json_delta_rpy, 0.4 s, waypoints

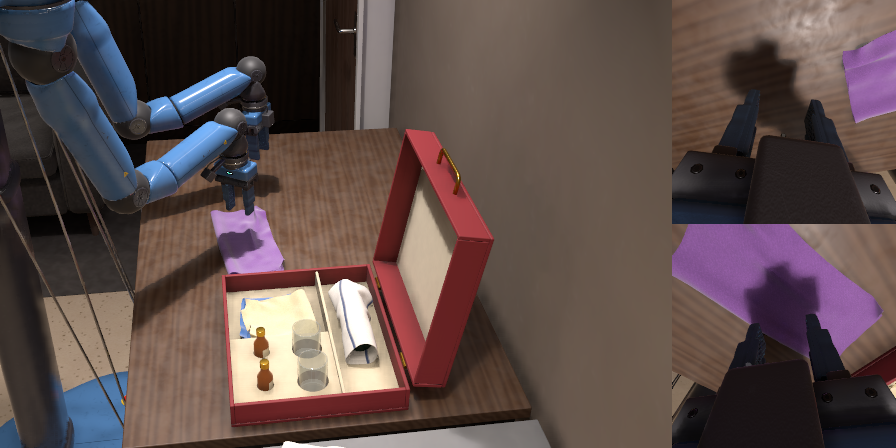R 419 103 104, 5 3 -100, 80 -60 3, 44. L 488 341 132, 6 0 -100, -50 -87 -2, 49. Base. Camera 344 -1690 1172, 15 83 -53, 99 -16 1

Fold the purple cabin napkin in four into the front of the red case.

{"right": {"position": {"x": -48.9, "y": 55.0, "z": -9.5}, "rotation": {"roll": -1.9, "pitch": 1.2, "yaw": -4.6}}, "left": {"position": {"x": -0.1, "y": 0.2, "z": -0.5}, "rotation": {"roll": 0.5, "pitch": 0.2, "yaw": -6.6}}, "base": {"forward": 0.1, "left": -0.1, "turn_left": 0.0}}
